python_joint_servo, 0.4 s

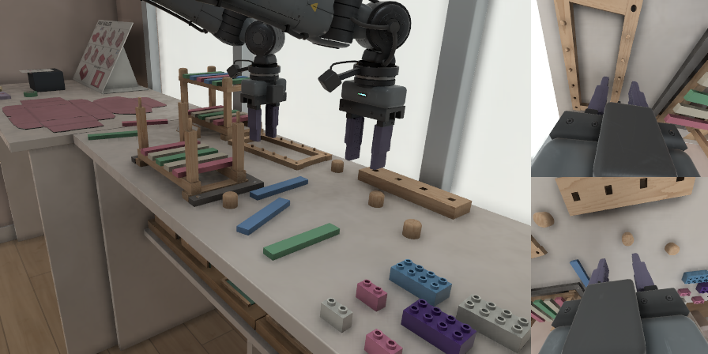R joints 0 -4 7 81 22 -81 -28, 415 -290 86, 0 1 -100, 0 -100 -1, 44. L joints 19 -3 -36 54 -26 -69 -26, 431 16 53, 0 0 -100, -100 -8 0, 38. Torso joints 697. Base. Camera -133 -715 308, 58 73 -36, 79 -61 2
right.servo_j([0.008, -0.065, 0.117, 1.418, 0.383, -1.410, -0.494])
right.gripper.move(0.044)
left.servo_j([0.329, -0.045, -0.631, 0.950, -0.456, -1.211, -0.446])
left.gripper.move(0.038)
torso.move(0.697)
base.move(0.000, 0.000, 0.000)

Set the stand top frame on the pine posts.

right.servo_j([0.103, -0.069, 0.217, 1.211, 0.310, -1.280, -0.509])
left.servo_j([0.329, -0.046, -0.630, 0.949, -0.457, -1.211, -0.447])
